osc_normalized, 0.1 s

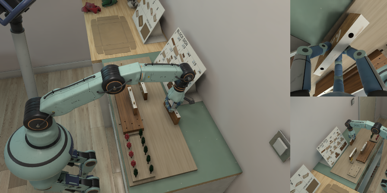R 610 -10 70, -20 -4 -98, -96 -19 21, 10, tips 0 -27 147, 5 4 146, -6 3 146. Base. Camera 257 -720 1033, 18 64 -74, 97 -25 2

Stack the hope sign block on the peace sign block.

[-0.040, 0.018, 0.066, 0.027, -0.006, 0.083, 0.88, 0.000, 0.000, 0.000, 0.000, 0.000, 0.000, 0.000, 0.000, 0.000, 0.000, 0.000, 0.000]
